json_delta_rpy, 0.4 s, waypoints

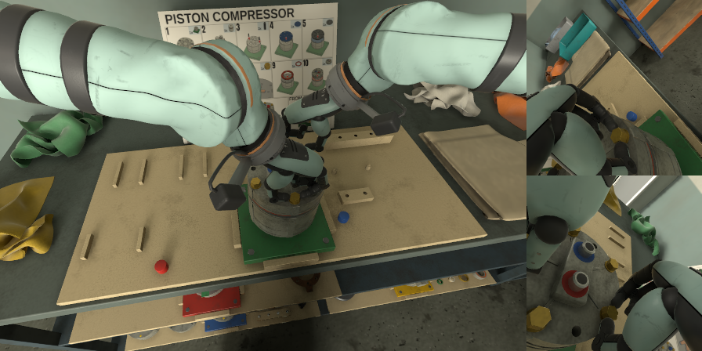R 503 -68 163, 0 -1 -100, 28 96 -1, 7, tips 14 24 90, 15 50 91, 6 36 58. L 404 -53 161, 0 1 -100, -21 98 1, 7, tips 14 -24 90, 16 -50 90, 5 -36 57. Base. Head -1 37. Camera 206 -2 460, 63 -1 -78, -2 -100 0

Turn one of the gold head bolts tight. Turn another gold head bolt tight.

{"right": {"position": {"x": -1.2, "y": 2.0, "z": 0.1}, "rotation": {"roll": 0.7, "pitch": 0.0, "yaw": 41.5}, "grip": 0.00, "thumb": {"thumb_x": 1.4, "thumb_y": 8.0, "thumb_z": -2.0}, "index": {"index_x": 1.0, "index_y": -6.7, "index_z": -2.3}, "middle": {"middle_x": 0.0, "middle_y": -0.1, "middle_z": -0.1}}, "left": {"position": {"x": -0.4, "y": 2.1, "z": 0.8}, "rotation": {"roll": -0.5, "pitch": -0.3, "yaw": 41.3}, "grip": 0.05, "thumb": {"thumb_x": 0.3, "thumb_y": -2.8, "thumb_z": -0.2}, "index": {"index_x": -1.0, "index_y": -1.0, "index_z": 1.1}, "middle": {"middle_x": 0.0, "middle_y": 0.0, "middle_z": 6.0}}, "base": {"forward": 0.1, "left": -0.1, "turn_left": 0.0}}
